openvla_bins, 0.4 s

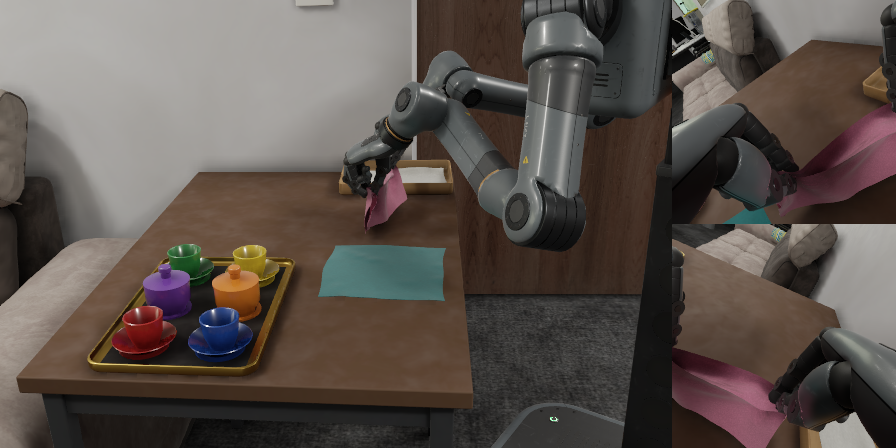R 116 -129 1569, -7 98 21, -94 -13 33, 0, tips 14 46 121, 24 48 124, 6 58 122, -14 43 56. L 66 -68 1444, 7 83 56, 94 14 -32, 0, tips 15 -39 123, 24 -52 125, 6 -56 122, -14 -43 56. Base. Camera 584, -4 -92 -38

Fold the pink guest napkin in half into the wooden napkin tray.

139 119 124 130 163 144 0 128 128 128 128 128 128 128 128 128 128 128 128 119 116 134 131 163 144 0 128 128 128 128 128 128 128 128 128 128 128 128 128 128 128
